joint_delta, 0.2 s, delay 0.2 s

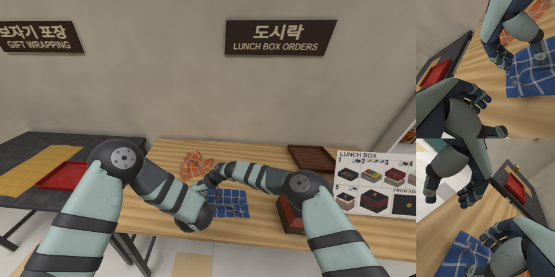R joints 102 1 48 65 12 -34 -79, 538 81 96, -10 1 -99, 15 99 0, 40, tips 12 13 104, 18 65 106, 4 66 105, -11 66 103. L joints 119 0 46 118 71 12 68, 453 123 98, 7 -8 -99, -71 -70 1, 40, tips 13 -13 104, 18 -66 105, 4 -65 105, -11 -66 103. Torso joints 743. Base. Camera 142 12 695, 83 5 -56, 7 -100 0

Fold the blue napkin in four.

R499504500501497499498499t500499500i500500500m499499500r500499500 L499499500498500499499499t500501500i500500500m500500501r500500500 B526432556
